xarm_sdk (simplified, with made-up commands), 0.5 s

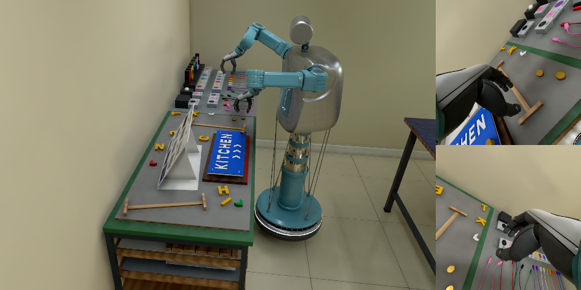R 430 -252 1138, 0 0 -100, 87 -50 0, 41, tips 15 19 124, 24 74 125, 7 75 125. L 355 -75 955, 0 1 -100, -93 36 0, 43, tips 15 -18 124, 24 -76 125, 7 -76 125. Base. Camera 686 1811 1820, -8 -86 -50, -100 8 2
right.set_servo_cartesian([430.4, -251.9, 1137.6, 180.0, 0.1, 60.1])
right.set_gripper_position(359)
right.move_thumb(15.2, 18.9, 124.4)
right.move_index(23.7, 74.4, 125.2)
right.move_middle(6.6, 74.5, 125.3)
left.set_servo_cartesian([355.0, -75.5, 955.3, 179.9, 0.5, -111.1])
left.set_gripper_position(379)
left.move_thumb(14.9, -18.0, 124.2)
left.move_index(23.9, -75.8, 125.5)
left.move_middle(6.6, -75.9, 125.3)
base.move(0.0, 0.0, 0.0)

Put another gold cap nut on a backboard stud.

right.set_servo_cartesian([430.1, -251.5, 1136.9, 180.0, 0.1, 60.1])
right.set_gripper_position(363)
right.move_thumb(15.1, 19.0, 124.4)
right.move_index(23.7, 74.6, 125.1)
right.move_middle(6.5, 75.0, 125.2)
left.set_servo_cartesian([330.9, -178.6, 898.2, 180.1, 0.4, -127.5])
left.set_gripper_position(384)
left.move_thumb(15.0, -17.3, 124.4)
left.move_middle(6.9, -75.9, 125.5)
base.move(-0.1, 0.0, 0.0)
